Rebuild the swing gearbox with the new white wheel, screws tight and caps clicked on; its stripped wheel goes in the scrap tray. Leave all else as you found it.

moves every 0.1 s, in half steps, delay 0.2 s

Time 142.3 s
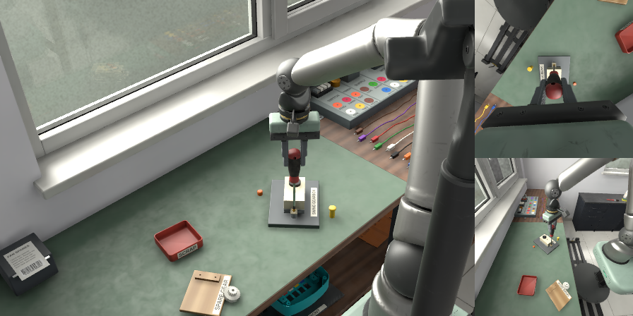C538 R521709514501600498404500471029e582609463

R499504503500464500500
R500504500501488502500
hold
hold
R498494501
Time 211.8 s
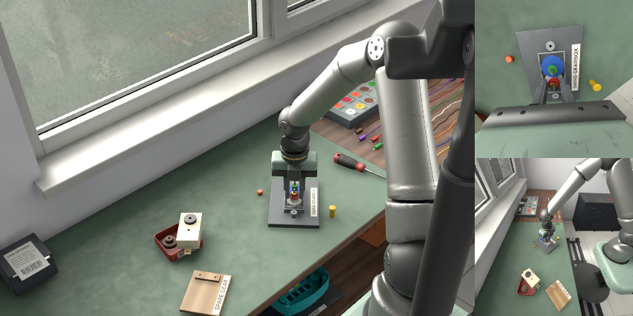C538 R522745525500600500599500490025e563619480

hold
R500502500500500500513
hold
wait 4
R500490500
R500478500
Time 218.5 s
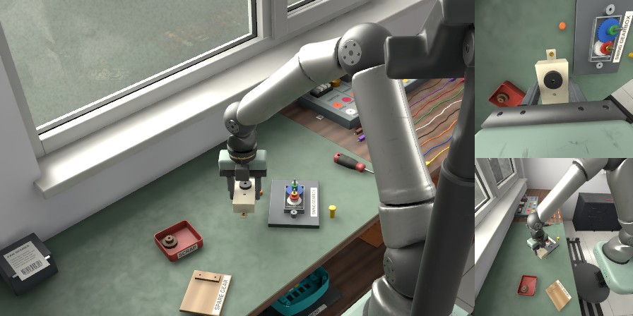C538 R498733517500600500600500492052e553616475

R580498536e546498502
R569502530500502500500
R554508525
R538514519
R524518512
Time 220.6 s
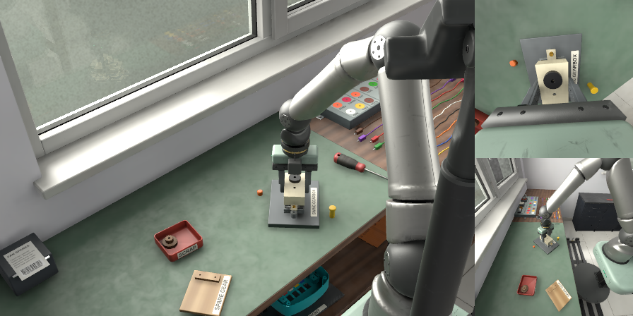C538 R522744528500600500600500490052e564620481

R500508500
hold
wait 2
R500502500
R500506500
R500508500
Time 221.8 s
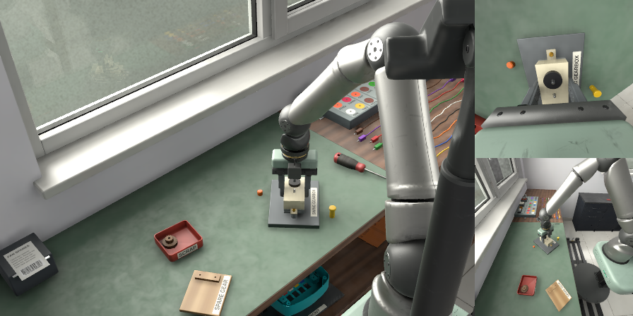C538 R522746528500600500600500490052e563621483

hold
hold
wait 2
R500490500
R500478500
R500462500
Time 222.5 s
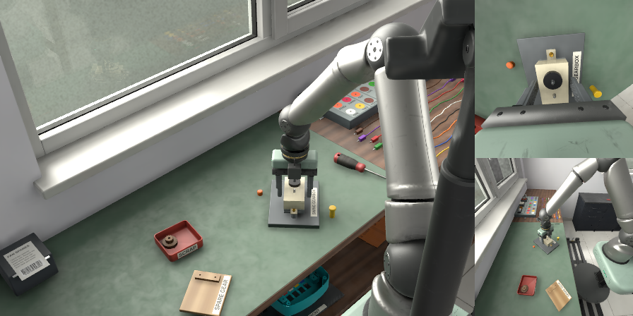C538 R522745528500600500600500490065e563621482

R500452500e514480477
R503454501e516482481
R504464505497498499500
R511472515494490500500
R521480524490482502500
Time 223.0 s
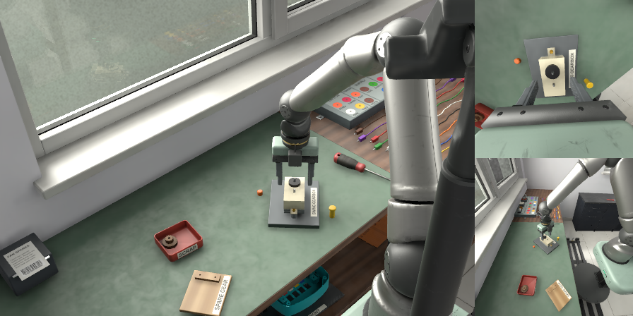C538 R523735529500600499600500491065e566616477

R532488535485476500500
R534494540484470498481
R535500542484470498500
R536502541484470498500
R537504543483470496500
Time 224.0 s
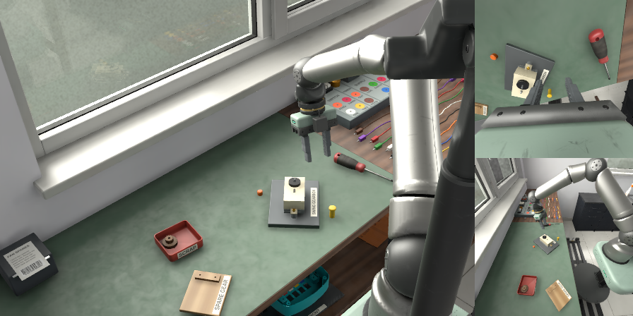C538 R541733550513595472590501543046e575637496

R540508544487470488500e481552534
R540510544487470488500
R540514544487470488500
R540518544488470487500
R536522539491472489500
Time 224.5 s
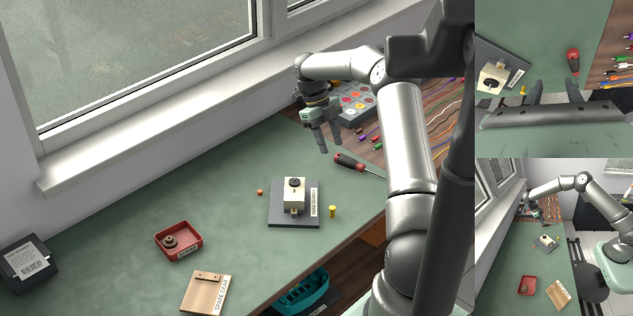C538 R553736564533588465572501570046e569653505

R529524533494478490500
R520522522495486493500
R507520512
hold
R500502500502498499500
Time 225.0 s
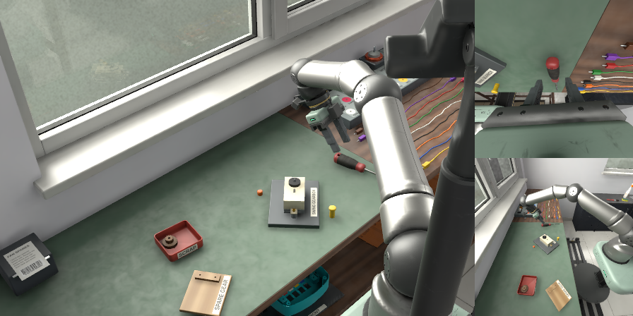C538 R559741570543584466561501579046e564664509

R502500499
R502500499500500500500
R500502500
R499506498
R502514495500498500500
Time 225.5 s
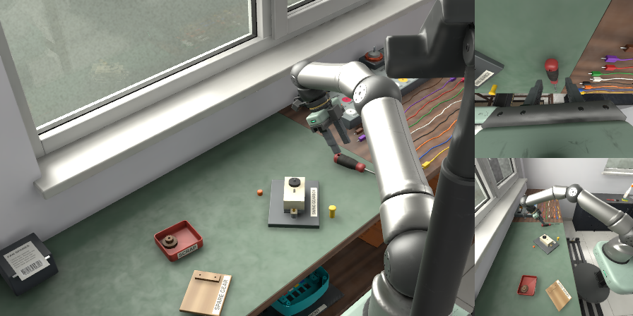C538 R559742570544584467560500580046e564664509

R508528492
R509540490500498500500
R508540492
R504534494
R503524497
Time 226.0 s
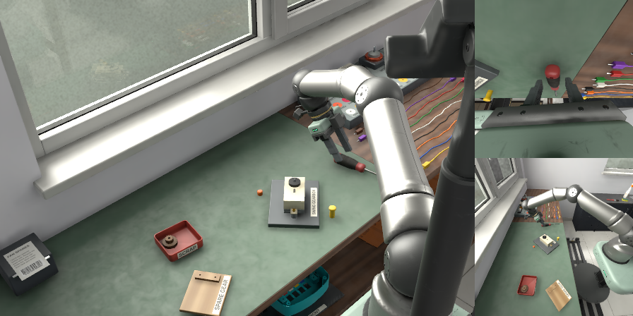C538 R561751568544584467559500581046e566665510

R502516499
R500508500
hold
hold
R500498500500500500480
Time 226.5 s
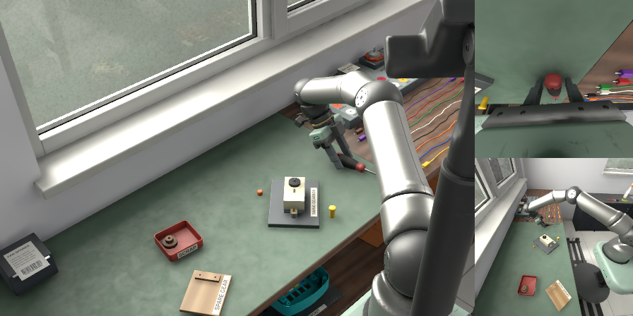C538 R561754568544584467559500581046e566667510

hold
R500500500
hold
hold
R500500500500500500495
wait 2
R500490500
R498480501
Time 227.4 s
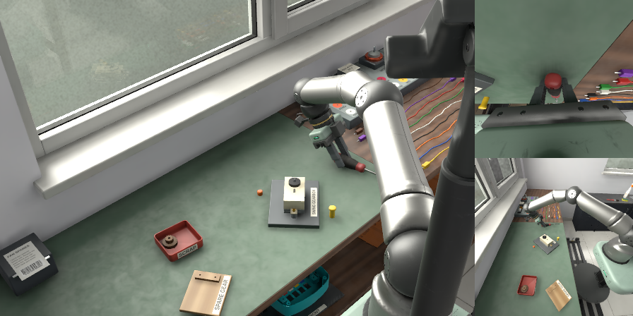C538 R561754568544584467559500581030e566667510

R494468500503504501500e508484494
R488460503504510505500
R478454505509520511500
R464452508515530515500
R458454509518534518500
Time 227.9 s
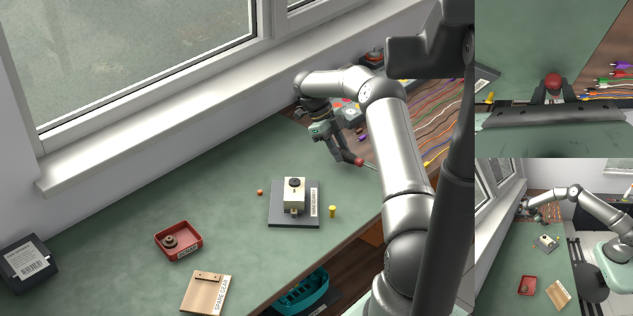C538 R558744568537587468566500575030e568662509

R455458512521536519500
R457460511522536517500
R457464511523536514500
R456464514525536513500
R459464515525536513500
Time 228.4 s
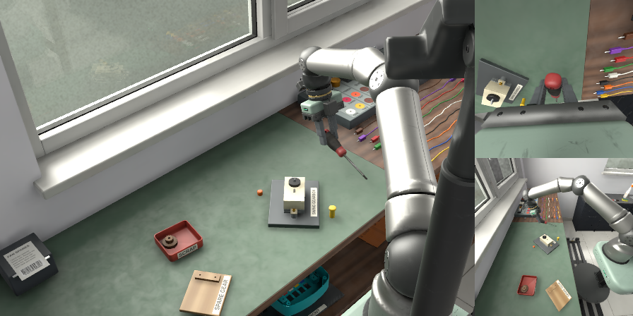C538 R546733571513597479587499549030e572650504

R459466515526536511500
R459466515527538508500e502456473
R460468514526536506500
R465472514528536504500
R465480514526534500500
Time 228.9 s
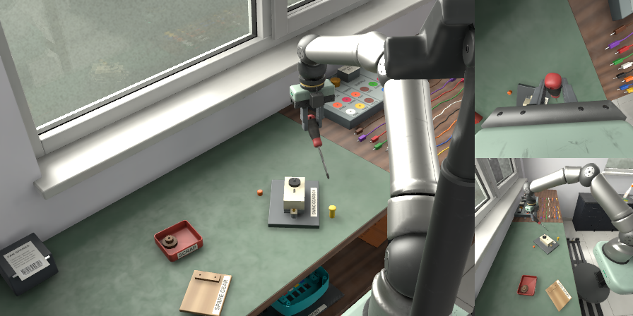C538 R535724575500600500598500518030e573638497

R469488513522530500500
R480502510515520500500
R491512504511512500500
R494520502
R498520501
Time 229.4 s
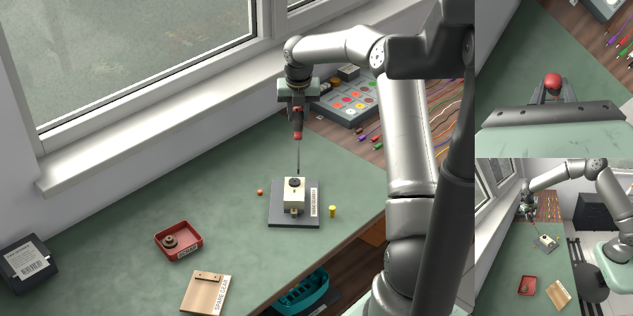C538 R528722578502598520600500492030e566631492

R500512500
hold
hold
R500500500
R502500499
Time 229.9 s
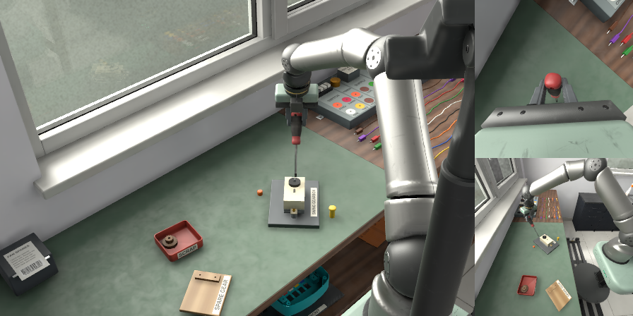C538 R527725579502598521600500490030e565632493

R502498495
R502496488
R499492483497500499500
R499490477496500500500
R497482467492500501500
R497474460487500501500
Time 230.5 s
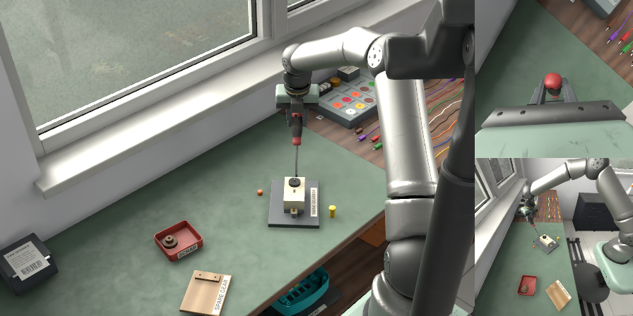C538 R527724575502598520600500490030e566629491

R496474454486500502500
R492478445484500502500
R490484439482502503500
R493486447486502502500e513484484
R499488455487500501500
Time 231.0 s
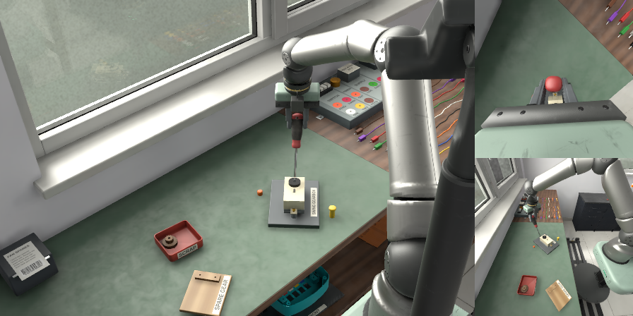C538 R526717561501600508599500490030e568623485

R498494464488498498500
R494498470489498500500
R495498472490500502500
R495498478491502504500
R495500483
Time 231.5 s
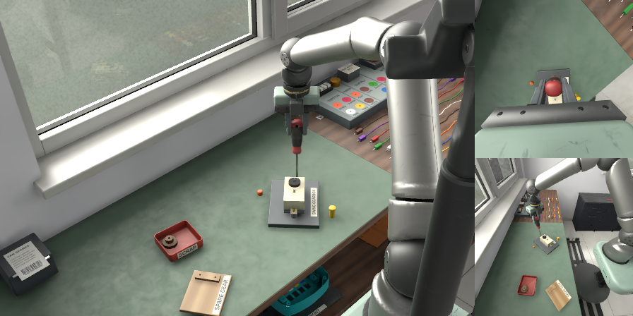C538 R526715552501600503600499490030e569620481

R495502489493500503500
hold
hold
hold
R498502496494500502490
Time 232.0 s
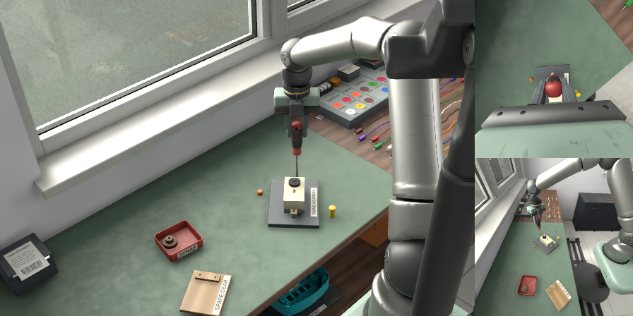C538 R525715551501600501600499490029e569620481

hold
hold
hold
R497496499
R498492505496500502507
R501494517
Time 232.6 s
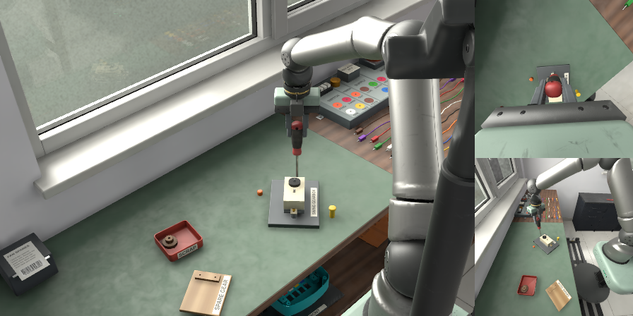C538 R525715551501600500600499490029e569620481

R503498529
R505504528
R504508520
R503512512
R500514504
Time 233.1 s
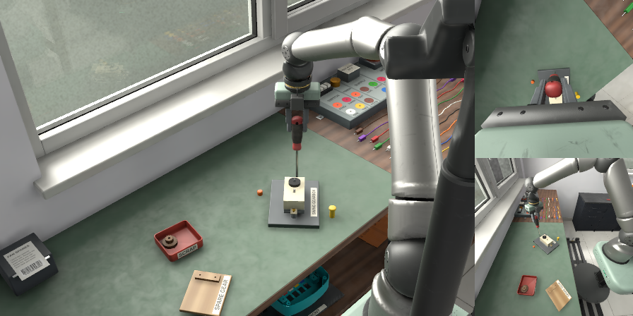C538 R526715557500600499600500490029e569623485

hold
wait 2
R500506500
R500500500
R502498504
R501496508
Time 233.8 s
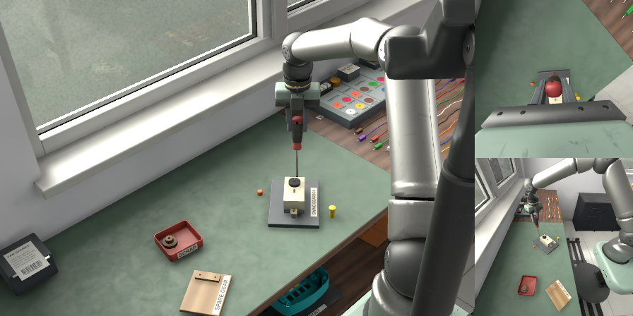C538 R526715557500600499600500490029e569624485

R500500506
R499508503
R500510500
R500510500
hold
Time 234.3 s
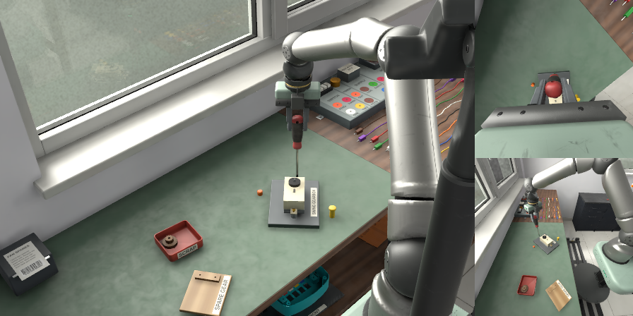C538 R526717558500600499600500490029e569625486

hold
hold
R500500496
R502502490
R502500484
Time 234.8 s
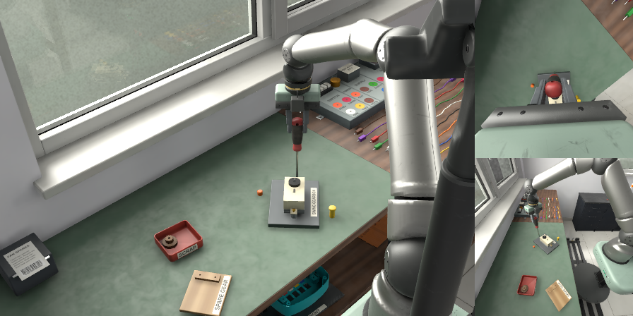C538 R526717558500600499600500490029e569625486

R500498478
R497498471
R497498467
R497500471
R499500481
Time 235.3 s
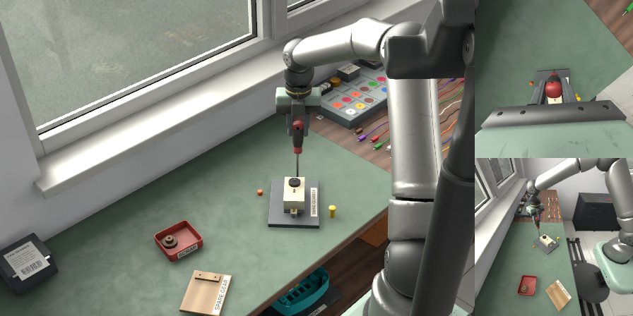C538 R526717552500600502600500490030e569620482

hold
hold
R498500496494500500490
hold
R498500494496500500500
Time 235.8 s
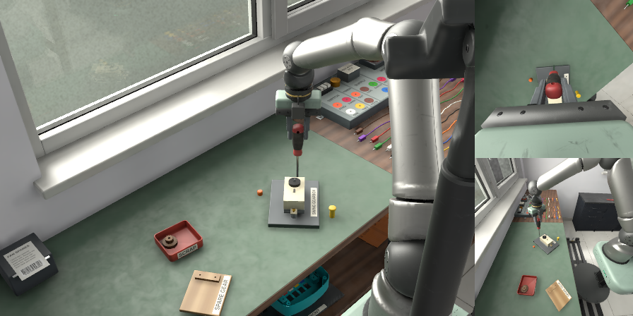C538 R526717551500600501600500490029e569619481

hold
hold
hold
R500494500
R501486502
R500480500496498502500e510502502
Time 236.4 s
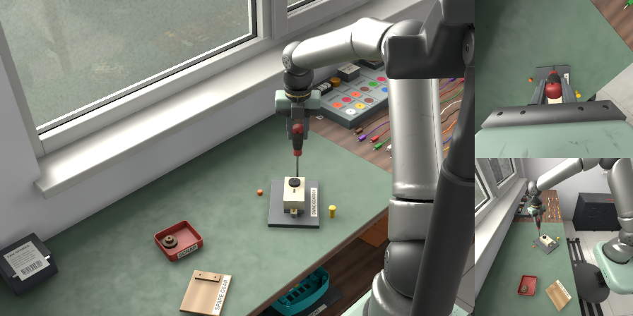C538 R526716551500600501600500490029e569619481

R499480498498494501500
R502484499500482500500
R499486498500470500500
R500486496500454500500
R498488494500438500500
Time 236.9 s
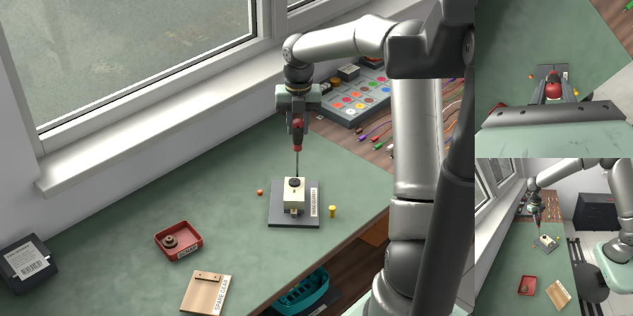C538 R526712551500600500600500500029e571619480

R497490493500424500500
R499492492500410500500e526508506
R499492492500400500500e532510509
R499492492500394500500e531510507
R496490491500390500500e531512507
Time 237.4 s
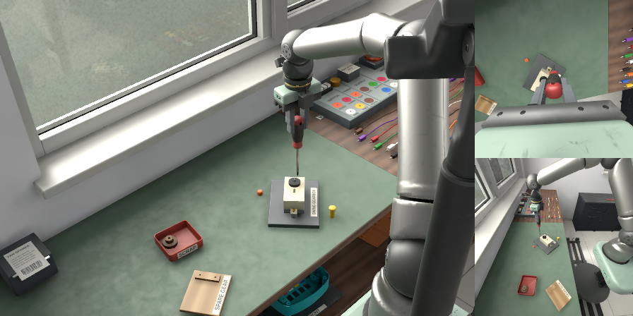C538 R526709549500600500568500573029e577620481

R498492490500390500500e532514509
R498492490500392500500e532516509
R498492490500392500500
R496492491500390500500
R498492490500390500500
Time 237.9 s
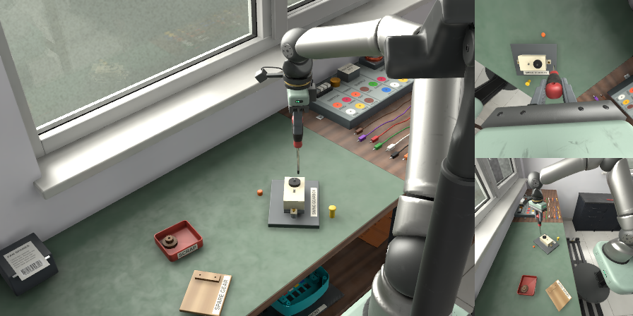C538 R525707546500600500481500598029e586624483

R498492490500390500500e532526515
R498492490498392501500e533532517
R496494491498398501500e526528515
R496494491500408500500e521524515
R499498492500422500500e518522512
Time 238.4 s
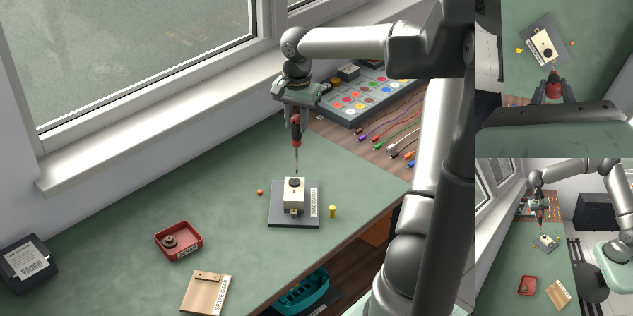C538 R524705544500600500405500532029e593631487

R500502496500436500500e515520509
R498506496500450500500
R498506496500464500500
R499510498500480500500
R500510500
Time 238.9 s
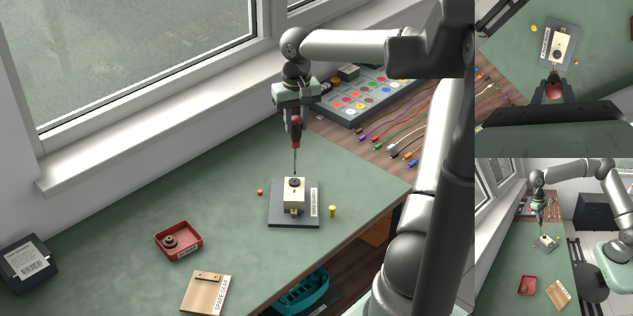C538 R524705542500600500406500466029e597636490

R500506500
R500502500500500500500
hold
hold
hold
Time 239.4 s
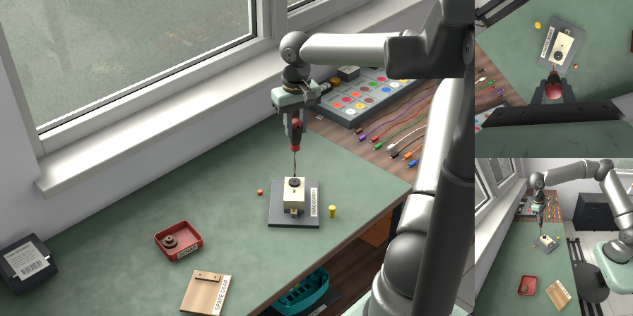C538 R524707542500600500407500463029e597637490

R499502498497500499500
R499506498
R499510498497500499500
R499512498
R500512500
R500510500
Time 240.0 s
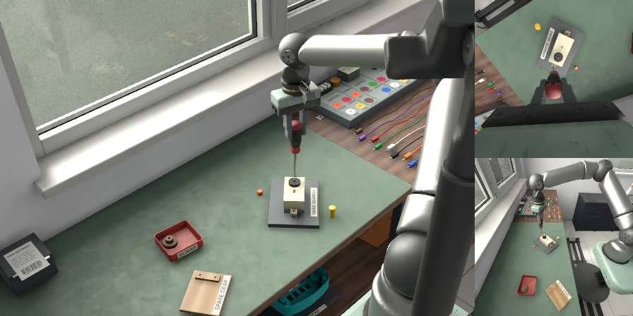C538 R524709542501600498407500463029e597638491

R500500500500500500500
hold
hold
hold
hold
